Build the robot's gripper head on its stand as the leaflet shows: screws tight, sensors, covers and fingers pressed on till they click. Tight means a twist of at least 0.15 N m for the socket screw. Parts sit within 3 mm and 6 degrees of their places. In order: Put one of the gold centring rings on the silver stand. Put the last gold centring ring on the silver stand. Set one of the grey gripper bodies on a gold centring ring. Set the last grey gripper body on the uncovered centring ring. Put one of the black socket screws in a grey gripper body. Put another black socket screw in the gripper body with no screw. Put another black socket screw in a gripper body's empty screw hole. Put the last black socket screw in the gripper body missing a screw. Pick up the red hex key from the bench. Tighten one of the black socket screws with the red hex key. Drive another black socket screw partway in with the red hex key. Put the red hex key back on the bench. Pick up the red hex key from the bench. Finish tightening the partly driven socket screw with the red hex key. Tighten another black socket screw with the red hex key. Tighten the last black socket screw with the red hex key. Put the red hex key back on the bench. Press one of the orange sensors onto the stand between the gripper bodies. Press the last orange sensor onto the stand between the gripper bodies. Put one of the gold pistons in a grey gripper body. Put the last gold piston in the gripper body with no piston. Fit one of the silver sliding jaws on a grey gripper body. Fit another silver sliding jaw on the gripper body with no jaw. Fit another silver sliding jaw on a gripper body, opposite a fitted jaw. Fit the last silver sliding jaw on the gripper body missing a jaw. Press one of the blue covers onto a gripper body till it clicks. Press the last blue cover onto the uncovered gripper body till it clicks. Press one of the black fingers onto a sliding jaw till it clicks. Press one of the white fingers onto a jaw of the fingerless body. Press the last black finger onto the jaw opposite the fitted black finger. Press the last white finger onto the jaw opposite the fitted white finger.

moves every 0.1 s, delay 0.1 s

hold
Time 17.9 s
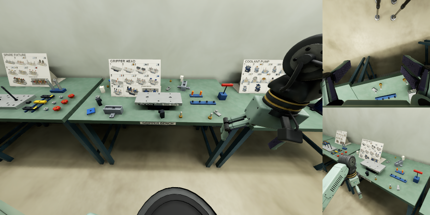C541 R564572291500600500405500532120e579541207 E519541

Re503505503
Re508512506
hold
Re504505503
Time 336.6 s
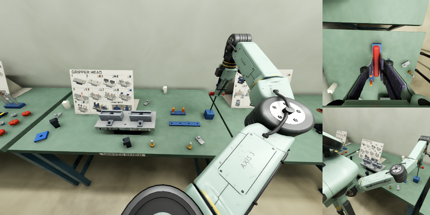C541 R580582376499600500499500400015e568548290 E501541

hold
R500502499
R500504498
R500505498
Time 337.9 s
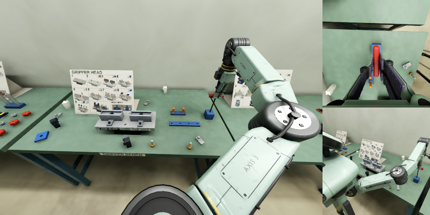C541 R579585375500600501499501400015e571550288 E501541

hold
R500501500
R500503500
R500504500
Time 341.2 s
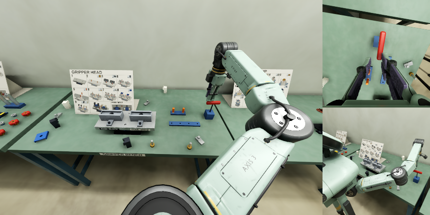C541 R568590377500600500514500401027e571553289 E501541

R459519509500487500500
R463525508500487500500
R466529508500488500500
R466532507500489500500
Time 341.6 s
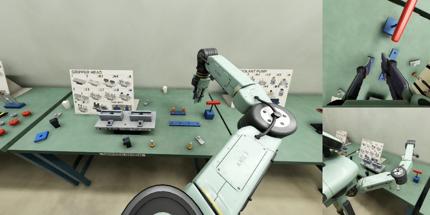C541 R551598381501600500533500406027e569556294 E501541

R470530506500490501500
R475526505500491501500
R483518504500494500500
R489510503500497500500
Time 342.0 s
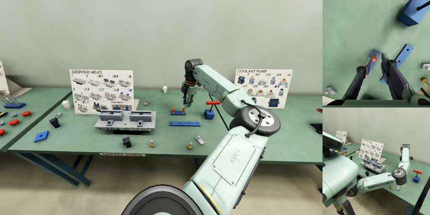C541 R539610383500600500546500411027e567562298 E501541

R495504501
hold
hold
hold
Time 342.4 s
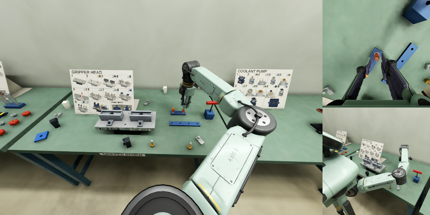C541 R537612384500600500547500412027e566563299 E501541

R500504500
R500509500
R501512500
R501513500
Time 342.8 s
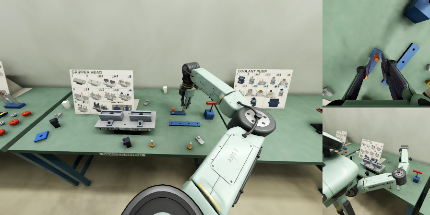C541 R537614384500600500547500412027e567564299 E501541

R500514500
R499514500
R500511500
R500508500
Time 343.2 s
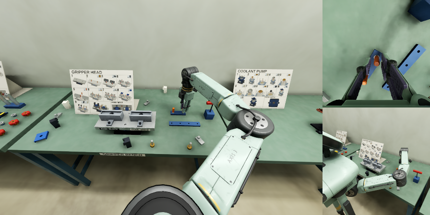C541 R537620384500600500547500412027e567567299 E501541

R500505500
hold
hold
R500499500500499500473
